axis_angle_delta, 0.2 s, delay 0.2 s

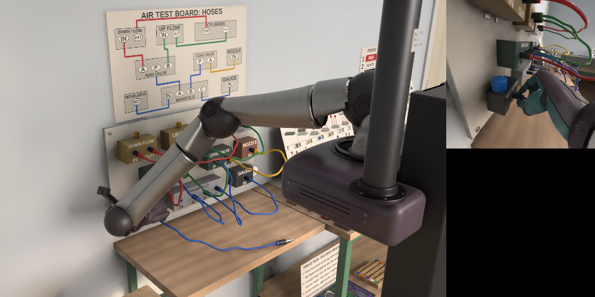R 635 172 949, 60 -31 -74, 1 -92 39, 0, tips 10 40 122, 15 63 126, 6 45 63, -10 43 56, -22 42 51. Base. Camera -404 790 1604, 71 -62 -35, -66 -75 0

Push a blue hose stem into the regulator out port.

position: 0.1 0.1 0.3; rotation: 0.07 -0.50 0.86 0.7; gripper: 0.4; thumb: 0.0 -0.5 0.0; index: 0.0 0.5 0.0; middle: 0.0 0.0 0.0; ring: 0.0 0.0 0.0; little: 0.0 0.0 0.0
base: 0.0 0.0 0.0
